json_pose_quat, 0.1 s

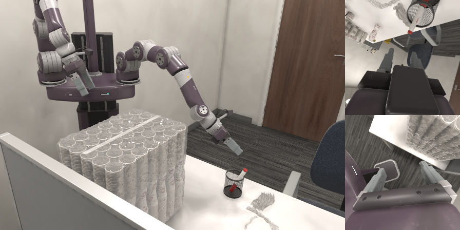R 346 16 436, 12 41 -90, 99 -15 6, 94. L 550 621 227, 31 69 -65, -95 20 -24, 47. Camera 1503 175 827, -90 16 -41, 16 99 3
{"right": {"position": [0.346, 0.016, 0.436], "rotation": [0.117, -0.737, -0.640, -0.185], "gripper": 0.094}, "left": {"position": [0.550, 0.621, 0.227], "rotation": [0.383, -0.610, 0.673, 0.169], "gripper": 0.047}}

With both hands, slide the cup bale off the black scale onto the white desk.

{"right": {"position": [0.376, 0.011, 0.432], "rotation": [0.109, -0.733, -0.641, -0.200]}, "left": {"position": [0.553, 0.620, 0.247], "rotation": [0.399, -0.706, 0.571, 0.129], "gripper": 0.050}}
